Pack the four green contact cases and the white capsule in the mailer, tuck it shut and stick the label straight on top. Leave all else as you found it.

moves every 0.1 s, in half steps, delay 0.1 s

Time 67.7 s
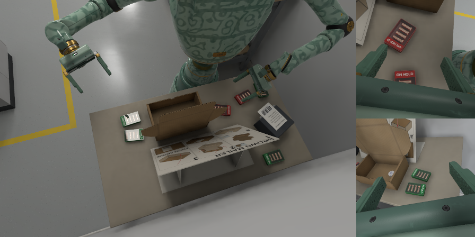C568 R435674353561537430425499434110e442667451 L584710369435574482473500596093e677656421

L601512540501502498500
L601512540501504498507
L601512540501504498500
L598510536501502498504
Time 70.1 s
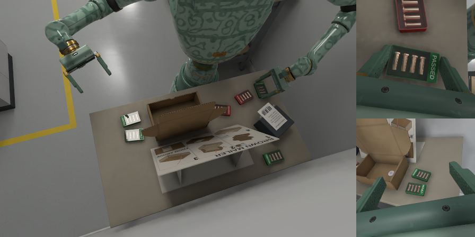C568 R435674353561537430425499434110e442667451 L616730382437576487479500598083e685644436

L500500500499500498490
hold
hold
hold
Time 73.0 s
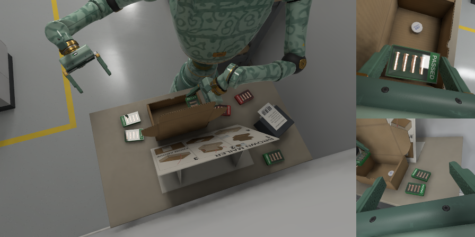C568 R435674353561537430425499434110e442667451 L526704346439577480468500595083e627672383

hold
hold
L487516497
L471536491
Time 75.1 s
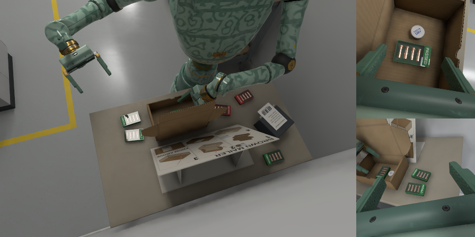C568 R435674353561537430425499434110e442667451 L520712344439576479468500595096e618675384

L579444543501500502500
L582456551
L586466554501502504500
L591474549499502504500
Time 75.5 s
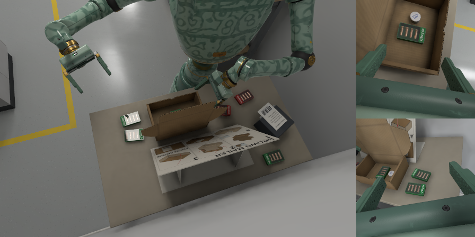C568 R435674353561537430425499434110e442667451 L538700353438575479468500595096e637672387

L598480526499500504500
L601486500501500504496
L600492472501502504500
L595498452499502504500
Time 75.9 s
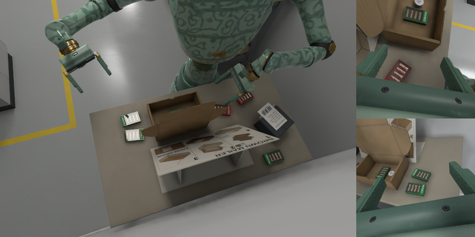C568 R435674353561537430425499434110e442667451 L559696357435573478468500595092e657667398

L589502438499500504500
L583504431499500504496
L581506429
L582506427499500502500
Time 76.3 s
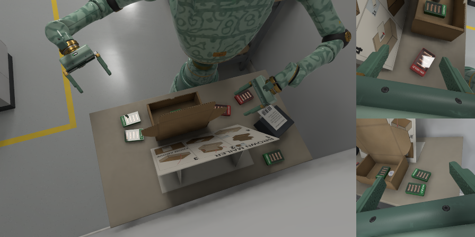C568 R435674353561537430425499434110e442667451 L578697344433571478469500595088e668659404

L582504427499500504500
L581504429499500504496
L581506429499498502500
L579506430497498503500
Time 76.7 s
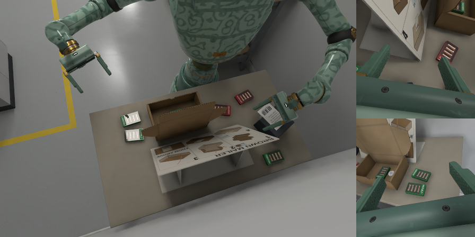C568 R435674353561537430425499434110e442667451 L597698328430568478469499595084e671655403

L580504427
L581504429499500502496
L582506427499500502500
L579506430499500502500
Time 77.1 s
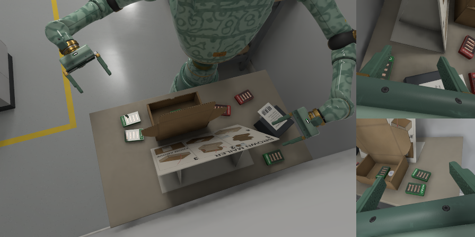C568 R435674353561537430425499434110e442667451 L615699313428566476468500595080e668653397

L567504441499500502500
L550504456
L528504474
L508502492499498498497
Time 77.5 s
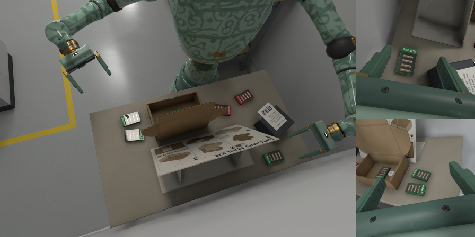C568 R435674353561537430425499434110e442667451 L628699301427564476469500595080e661649386

L502500499499498498497
hold
L500500500500500500500
hold
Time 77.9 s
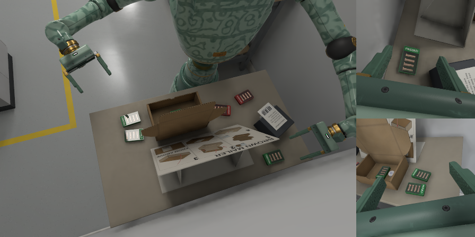C568 R435674353561537430425499434110e442667451 L628699301427564475468500595077e660649385

L500500500
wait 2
R500500500
R500510500e492496508 L500510500e502512499
R500526500e485498514 L501528502e506528498
R500542500e487506514 L501544502502500499500e508538498
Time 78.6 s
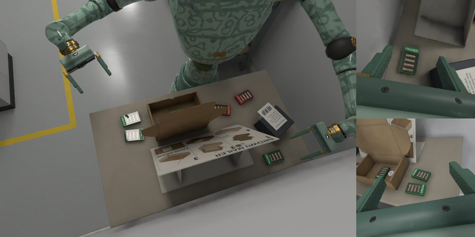C568 R435675353561537430425499434110e441667451 L628701301427564475468500595077e660650384

R500548500e490514511 L500550500e508540498
R500546500e494520508 L500548500e510542499
R501540502e495522505 L500540500e513542501
R501530502e495522505 L500526500e518538504
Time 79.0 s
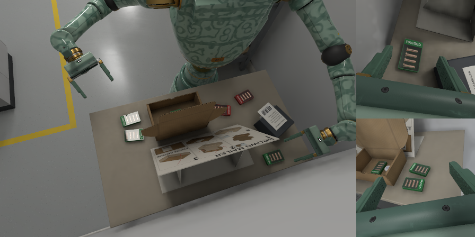C568 R435685353561537430425499434110e439669454 L628711301427565476468499595077e662659384

Re497510503 L501510502e516520504
L501500502498500501500
hold
hold
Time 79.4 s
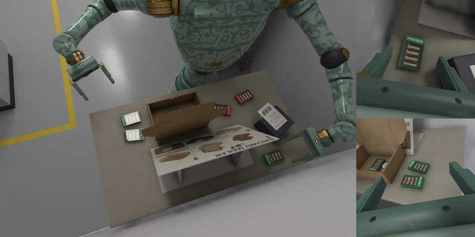C568 R435689353561537430425499434110e438672454 L629714301427564476468500595077e665664385

hold
L481518492500502500500
L465534486500504500500
L454548483502504499500
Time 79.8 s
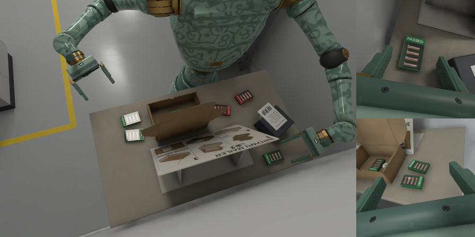C568 R435689353561537430425499434110e438672454 L627716300427564476469500595077e663664384

L455554485502504499500
L464550489
L475538492
L486522495
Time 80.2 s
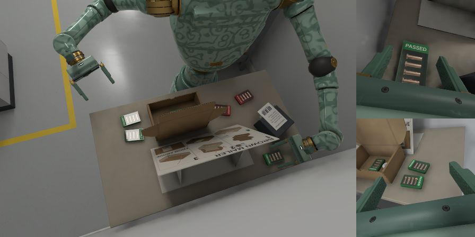C568 R435689353561537430425499434110e438672454 L618727297426564479471499596077e652668377

hold
L500500500
L501500502500500500460
L501500502500500500460
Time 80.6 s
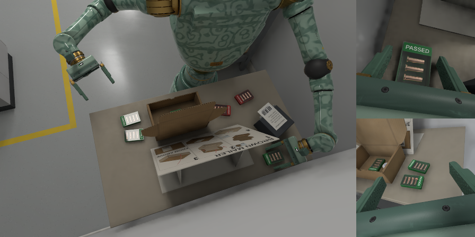C568 R435689353561537430425499434110e438672454 L616730296427564478471499596077e649669376

L500498500500500500460
L500498500500500500490
L500498500500500500490
L500500500500500500490
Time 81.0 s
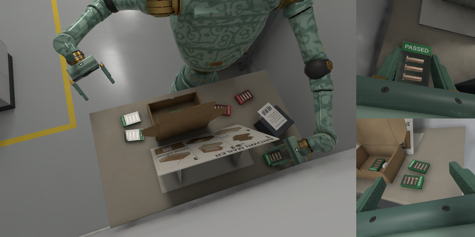C568 R435689353561537430425499434110e438672454 L616730296427564479471499596051e649669376

hold
L500498500
hold
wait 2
L502472501
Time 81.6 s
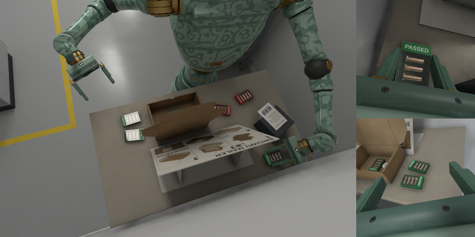C568 R435689353561537430425499434110e438672454 L616730296427564479471499596051e649669376

L507440504
L509414510
L501404518
L483412539
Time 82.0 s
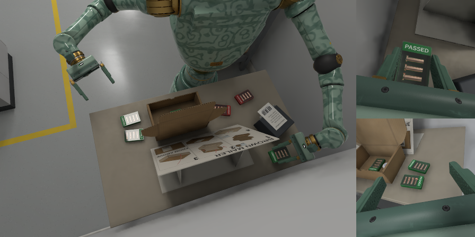C568 R435689353561537430425499434110e438672454 L617716297427565478471500596051e657666379

L465432565
L453462582
L445484591501500502500
L440496594
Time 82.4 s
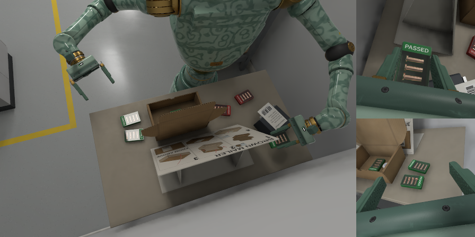C568 R435689353561537430425499434110e438672454 L609704311427565478471500596051e670662391

L438498595
L437500593501500502500
L439500592
L440498594
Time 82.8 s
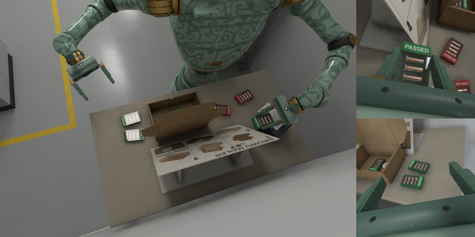C568 R435689353561537430425499434110e438672454 L595703331427565477470500595051e677663402

L439498590
L429498585
L422498574501500502500
L409498555
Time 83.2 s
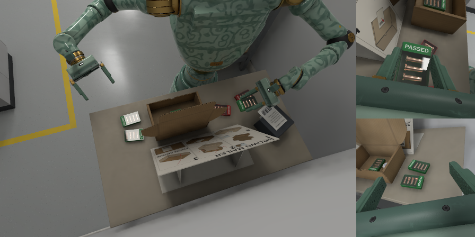C568 R435689353561537430425499434110e438672454 L581703350427565477470500595051e678665407

L401500534
L397500510500498500500
L397498492
L397498477
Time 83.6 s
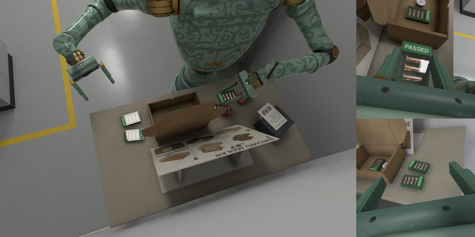C568 R435689353561537430425499434110e438672454 L558703356427564477469499595051e667675398

L397500469
L398500467
L403500467
L416498472498498501500
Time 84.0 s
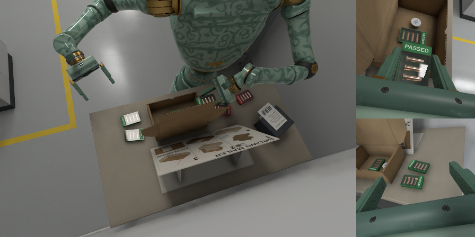C568 R435689353561537430425499434110e438672454 L535704349427564477470499595051e646682384

L434498478
L465500486
hold
hold
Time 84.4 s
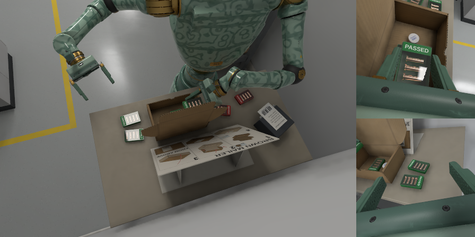C568 R435689353561537430425499434110e438672454 L524704345427564476469500595051e632683378

hold
hold
hold
L486512495
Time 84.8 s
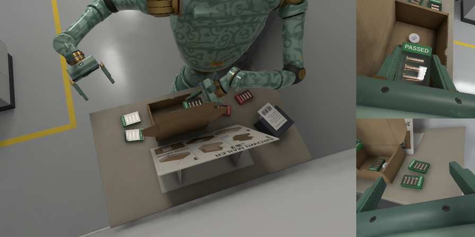C568 R435689353561537430425499434110e438672454 L524704345427564476469500595051e632683378

L469526492
L453542485
L446552483
L448556485
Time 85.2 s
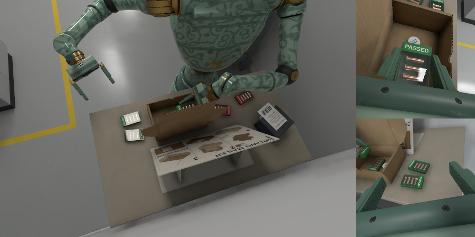C568 R435689353561537430425499434110e438672454 L516711342427564477469499595051e626685378

L455558487
L471552491
L489540497500498500513
L500522500
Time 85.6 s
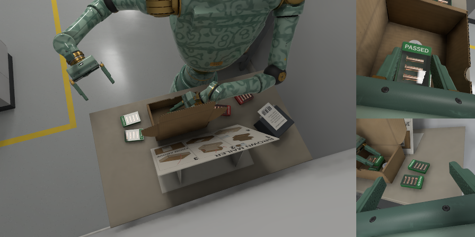C568 R435689353561537430425499434110e438672454 L508723340427564476469499595053e615689380

hold
hold
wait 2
L507472502
L518444506
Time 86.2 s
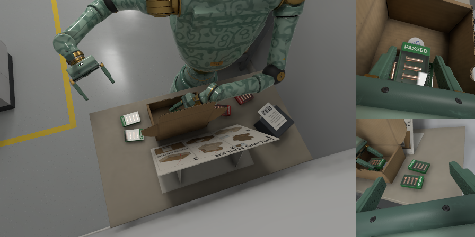C568 R435689353561537430425499434110e438672454 L508724340427564476468499595064e615690381

L543430514
L565430520
L583438524
L590452528500498500500
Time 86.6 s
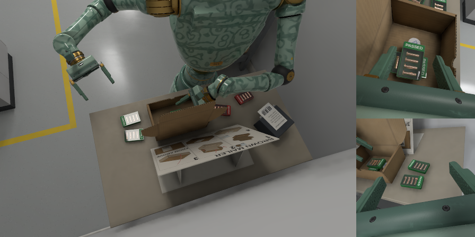C568 R435689353561537430425499434110e438672454 L517711342427564476468500595064e625686378

L599468532500496500500
L601486531500496500500
L603494529500496500500
L606496526501494502500
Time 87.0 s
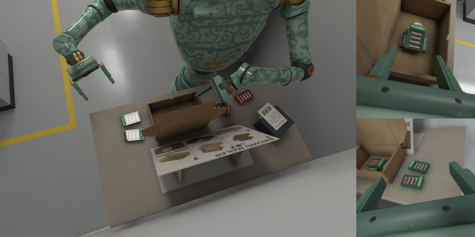C568 R435689353561537430425499434110e438672454 L538703349428564473465500594064e645683384

L609498521502494501500e600468567
L607498515500494500500e594456568
L608496509500494500500
L609494505500494500500
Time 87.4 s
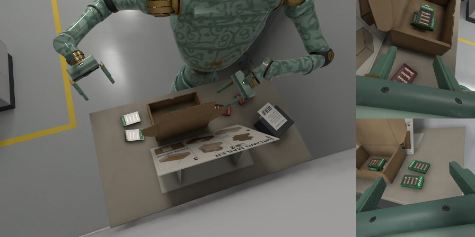C568 R435689353561537430425499434110e438672454 L561702354429563470461500592064e666677399

L610494500500494500500
L609494496501494502500
L609494496501494502500
L608494495500494500500
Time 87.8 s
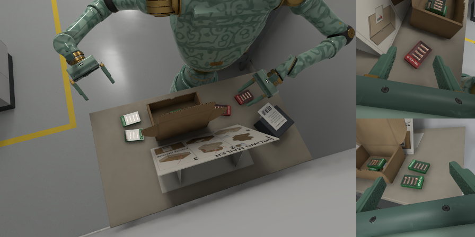C568 R435689353561537430425499434110e438672454 L585701355430563466456500590064e682663416

L608494495500494500500
L611494496500492500500
L609494496501492502500
L606494495501494502500
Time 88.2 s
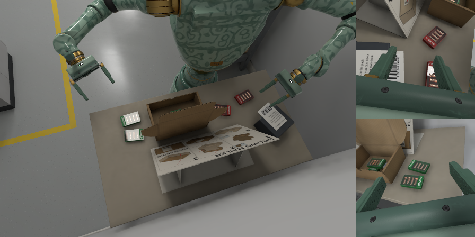C568 R435689353561537430425499434110e438672454 L610699354432563462451500587064e689647431

L606494495500494500500
L609494496500494500500
L609492496501494502500
L604494496501494502500
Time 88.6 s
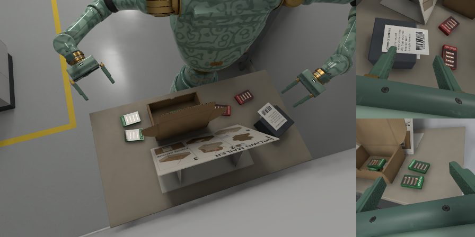C568 R435689353561537430425499434110e438672454 L634698353434562458447500585064e690636440

L588496496500496500500
L570496498500496500500
L537496499
hold
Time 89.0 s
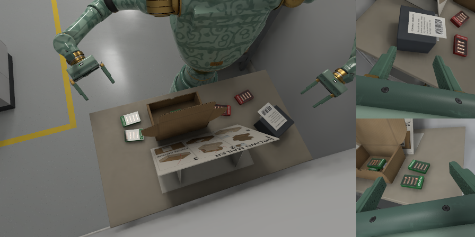C568 R435689353561537430425499434110e438672454 L653697353435561456444499583064e690632443

L500500500
hold
hold
B499498500
B498494501
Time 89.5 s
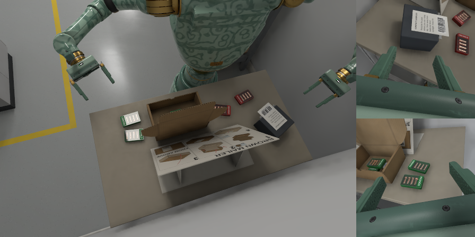C568 R435689353561537430425499434110e438672454 L655696353435562456443499582064e690632443

B496489503
B494485504
B492481504
B491477505
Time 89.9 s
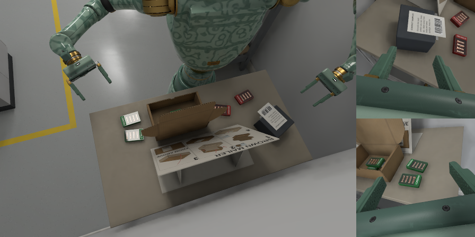C568 R431689353561537430425499434110e433672455 L651697355435562455443499582064e685632445

B489473506
B488469507
B487466507
B486464508
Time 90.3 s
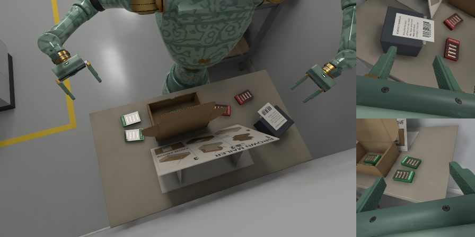C568 R421689353563537431426499432110e421672455 L640697359436561454441499581064e672632450

B485461509
L500500500 B484459509
B483458509
B482455509
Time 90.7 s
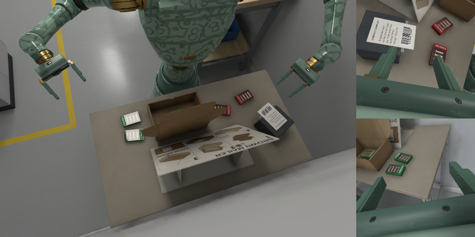C568 R405689354564537433428499431110e403672455 L624696365437562452439499580064e655632456

B483456509
B483455510
B482455510
B483456510
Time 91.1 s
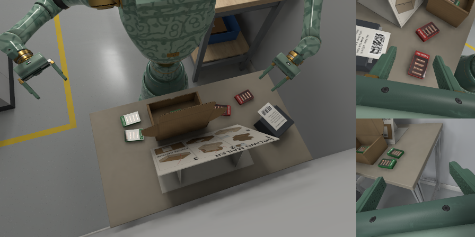C568 R387689354566537435430499428110e382672455 L606697371439562451437499578064e633632464

B483457510
B483458509
B485461508
B486463508
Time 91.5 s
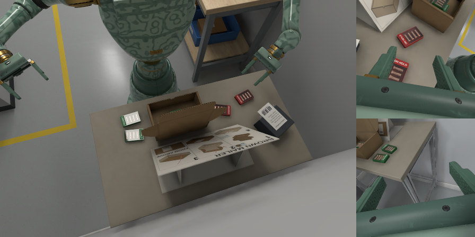C568 R369689353568537437432499426110e361672455 L588696377440562449435499576064e613632470

B487465508
B487468507
B489473506
R502498502 B490476505
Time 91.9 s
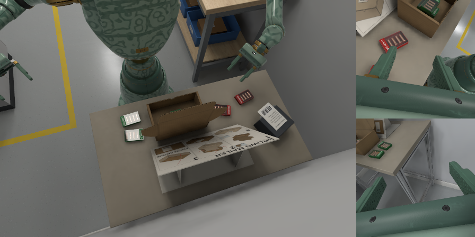C568 R355689352570537438434499425110e345672453 L573696381441562448433500574064e596632475

B492480504
B494484504
B496488503
B497493501
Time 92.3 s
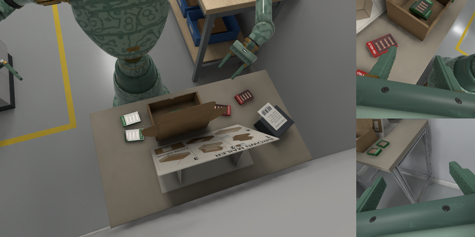C568 R347689352571537439435499424110e335672453 L564696384442562447432500573064e586632478

hold
hold
hold
hold
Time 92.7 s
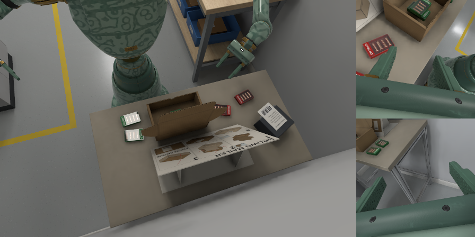C568 R345689352571537440435499424110e333672452 L563697384442562447432499573064e584632478

hold
hold
hold
E502499
